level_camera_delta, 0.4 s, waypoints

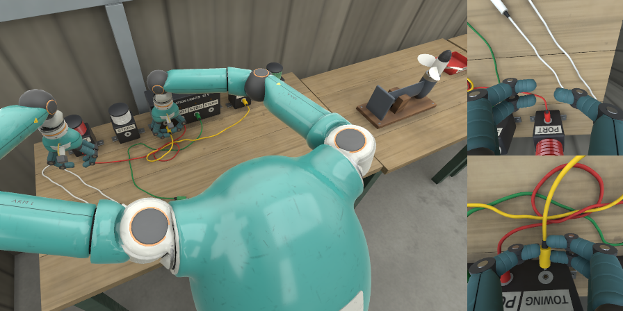R -214 765 699, -3 100 3, -91 -1 -42, 7, tips 0 -14 128, 12 9 130, -12 12 130. L -438 684 494, 0 100 1, -95 0 -31, 22, tips 0 20 130, 12 -19 130, -12 -19 131. Base. Camera 1614, 2 79 62, 100 -2 0

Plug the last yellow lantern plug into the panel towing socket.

R498500504500497500493t500510495i500493496m500492496 L499500501500500500501t500500499i500500500m500500500 B500500500
